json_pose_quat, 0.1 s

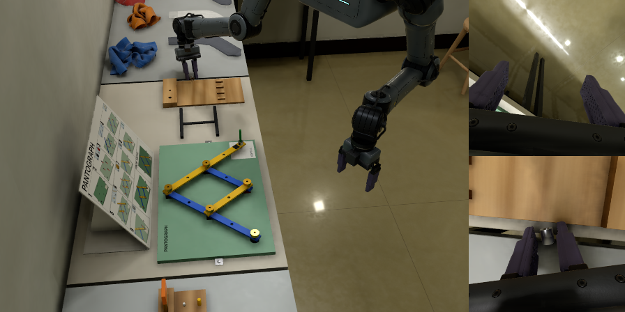R 157 -609 16, 13 35 -93, 94 -34 0, 27. L 242 308 168, 0 0 -100, 0 100 0, 94. Base. Camera 1195 891 1220, -48 -56 -67, -76 65 0
{"right": {"position": [0.157, -0.609, 0.016], "rotation": [0.108, -0.805, -0.562, -0.156], "gripper": 0.027}, "left": {"position": [0.242, 0.308, 0.168], "rotation": [0.000, 0.000, -1.000, 0.000], "gripper": 0.094}, "base": [0.000, 0.000, 0.000]}

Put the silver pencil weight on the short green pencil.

{"right": {"position": [0.157, -0.609, 0.017], "rotation": [0.108, -0.805, -0.563, -0.156], "gripper": 0.000}}
